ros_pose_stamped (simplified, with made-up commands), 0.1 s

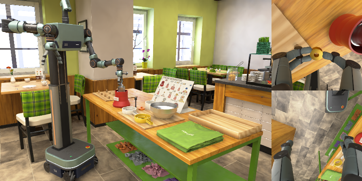R 393 -431 439, 0 0 -100, 0 100 0, 126, tips 0 -75 146, 12 74 147, -12 74 147. L 502 254 174, 0 0 -100, 42 -91 0, 24, tips 0 21 129, 12 -20 131, -12 -19 131. Base. Camera 1737 -1405 562, -52 83 -21, 85 53 0
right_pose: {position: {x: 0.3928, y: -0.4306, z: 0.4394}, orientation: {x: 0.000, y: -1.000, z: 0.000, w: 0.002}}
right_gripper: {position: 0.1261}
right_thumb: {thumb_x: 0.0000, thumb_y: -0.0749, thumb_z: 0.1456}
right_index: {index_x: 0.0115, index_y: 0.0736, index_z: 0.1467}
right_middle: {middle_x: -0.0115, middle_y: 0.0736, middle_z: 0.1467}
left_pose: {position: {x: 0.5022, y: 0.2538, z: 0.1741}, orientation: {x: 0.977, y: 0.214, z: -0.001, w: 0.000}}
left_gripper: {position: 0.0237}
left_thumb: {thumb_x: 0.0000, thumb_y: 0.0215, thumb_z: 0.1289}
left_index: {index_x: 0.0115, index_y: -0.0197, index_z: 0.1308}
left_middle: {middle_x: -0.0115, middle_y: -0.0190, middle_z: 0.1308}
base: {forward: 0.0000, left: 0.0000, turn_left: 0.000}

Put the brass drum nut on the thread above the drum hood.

right_pose: {position: {x: 0.3924, y: -0.4308, z: 0.4394}, orientation: {x: 0.000, y: -1.000, z: 0.000, w: 0.001}}
left_pose: {position: {x: 0.5301, y: 0.2188, z: 0.2107}, orientation: {x: 0.943, y: 0.332, z: -0.002, w: -0.001}}
left_gripper: {position: 0.0091}
left_thumb: {thumb_x: 0.0000, thumb_y: 0.0099, thumb_z: 0.1233}
left_index: {index_x: 0.0115, index_y: -0.0097, index_z: 0.1258}
left_middle: {middle_x: -0.0115, middle_y: -0.0096, middle_z: 0.1263}
